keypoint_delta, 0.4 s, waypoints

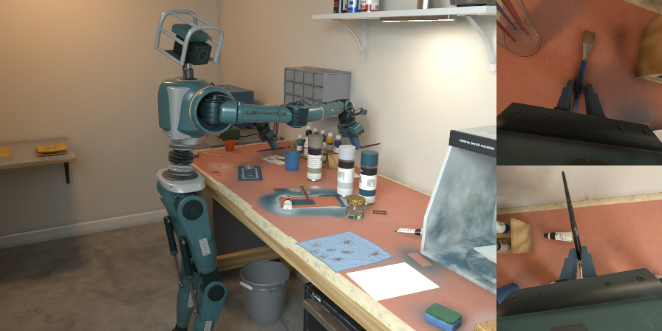R 475 501 2028, 37 89 25, 56 0 -83, 10. L 145 653 2625, 46 86 23, 45 0 -89, 22. Base. Camera 668, 0 28 96, 100 1 0

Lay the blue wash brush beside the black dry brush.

R500501501504499494498499501 L500501499493500513506500487 B501501500
